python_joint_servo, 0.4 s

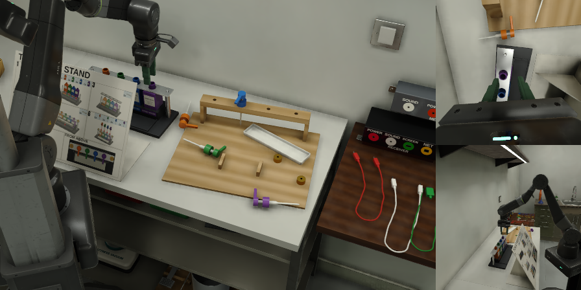R joints 38 40 81 0 58 80, 437 -371 1018, 1 0 -100, -88 47 0, 40. Torso joints 533. Base. Camera -1065 -189 2095, 71 -19 -67, -25 -97 1
arm.servo_j([0.656, 0.706, 1.411, 0.008, 1.020, 1.404])
arm.gripper.move(0.040)
torso.move(0.533)
base.move(0.000, 0.000, 0.000)

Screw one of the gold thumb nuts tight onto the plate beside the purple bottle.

arm.servo_j([0.880, 0.742, 1.403, 0.000, 0.994, 0.929])
